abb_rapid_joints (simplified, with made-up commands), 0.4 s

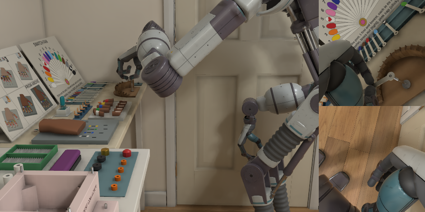R joints -9 13 -16 108 3 -75 8, 166 -155 446, -62 -13 -77, 75 17 -63, 37, tips 21 29 153, 30 87 155, 6 87 154. L joints 60 36 -46 114 9 -111 64, 675 227 856, -10 22 -97, -88 -48 -2, 0, tips 24 -46 134, 28 -69 136, 9 -54 86. Torso joints 464. Base. Camera -383 1488 1204, 55 -79 -28, -82 -57 -2
T_ROB_R: MoveAbsJ [-8.7,13.1,-16.5,108.2,2.5,-74.7,7.7], v10, fine, tool0;
T_ROB_R: g_MoveTo 37.4;
T_ROB_R: Set_thumb [21.3,29.2,153.3];
T_ROB_R: Set_index [29.7,86.9,154.6];
T_ROB_R: Set_middle [6.0,87.0,154.4];
T_ROB_L: MoveAbsJ [59.7,35.9,-45.7,114.4,9.2,-111.1,63.6], v10, fine, tool0;
T_ROB_L: g_MoveTo 0.0;
T_ROB_L: Set_thumb [24.2,-45.9,133.6];
T_ROB_L: Set_index [27.8,-69.5,135.9];
T_ROB_L: Set_middle [8.7,-54.3,86.4];
Set_torso [463.9];
Set_base [0.0,0.0,0.0];

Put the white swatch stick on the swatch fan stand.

T_ROB_R: g_MoveTo 36.9;
T_ROB_R: Set_thumb [21.5,29.2,153.3];
T_ROB_R: Set_index [29.6,86.9,154.0];
T_ROB_R: Set_middle [6.0,87.1,154.4];
T_ROB_L: MoveAbsJ [59.5,35.8,-45.9,114.3,8.8,-110.9,63.7], v10, fine, tool0;
T_ROB_L: g_MoveTo 0.1;
T_ROB_L: Set_thumb [24.3,-48.1,132.2];
T_ROB_L: Set_index [27.9,-67.3,134.4];
T_ROB_L: Set_middle [8.7,-54.3,86.2];
Set_base [0.0,0.1,0.0];
